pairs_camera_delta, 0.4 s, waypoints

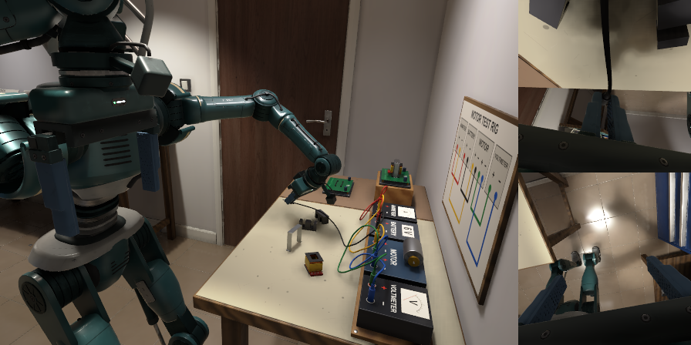R -160 29 354, -1 95 32, -36 30 -88, 110. L 107 92 1088, -46 54 71, -73 22 -64, 10. Base. Camera 500, 1 -95 -32

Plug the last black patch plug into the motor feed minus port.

R: position x=+0 y=+0 z=+0 | L: position x=+50 y=-36 z=-109 rotation rx=-15.1 ry=+0.8 rz=-23.3 grip=-10 | base forward=+0 left=+0 turn_left=+0.0
